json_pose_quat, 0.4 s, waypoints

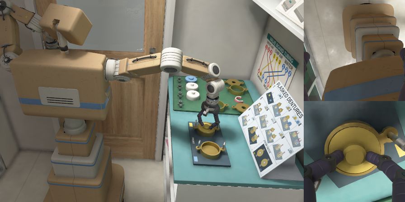R -70 -727 55, 0 0 -100, 50 86 0, 29, tips 0 -23 145, 0 23 146. L 185 129 172, 0 0 -100, 0 -100 0, 126, tips 0 75 146, 0 -74 147. Base. Camera -1093 -477 895, 82 3 -57, 7 -100 4
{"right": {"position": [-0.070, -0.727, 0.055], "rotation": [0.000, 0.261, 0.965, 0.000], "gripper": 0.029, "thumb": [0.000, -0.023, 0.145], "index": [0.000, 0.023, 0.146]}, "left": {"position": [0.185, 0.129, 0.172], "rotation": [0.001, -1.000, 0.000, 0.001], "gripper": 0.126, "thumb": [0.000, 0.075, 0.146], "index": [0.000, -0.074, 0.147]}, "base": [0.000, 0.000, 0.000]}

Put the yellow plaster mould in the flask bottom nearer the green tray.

{"right": {"rotation": [0.000, 0.261, 0.965, -0.001], "gripper": 0.036, "thumb": [0.000, -0.027, 0.146], "index": [0.000, 0.028, 0.146]}, "left": {"position": [0.185, 0.129, 0.171]}}
